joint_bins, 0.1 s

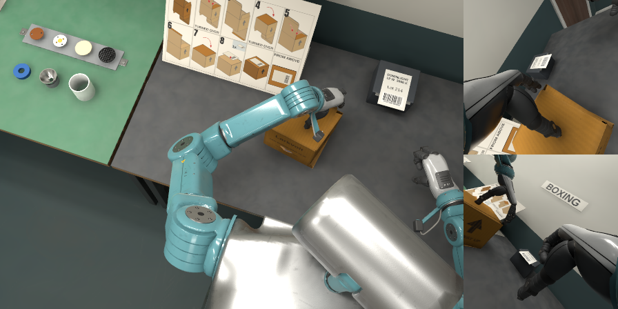R joints -6 36 -10 126 38 -27 -5, 450 -180 980, 56 32 -77, 66 38 64, 34, tips 15 -17 121, 19 31 88, 5 33 87. L joints 44 22 -45 103 35 -79 15, 500 67 959, 0 1 -100, -81 59 0, 94, tips 16 7 124, 21 -103 125, 4 -102 125. Torso joints 369. Base. Camera -48 136 2102, 30 10 -95, 32 -95 0

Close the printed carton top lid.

128 128 128 128 128 128 128 90 128 128 128 128 128 128 128 128 128 128 128 128 128 128 128 128 241 128 128 128 128 128 128 128 128 128 128 128 128 128
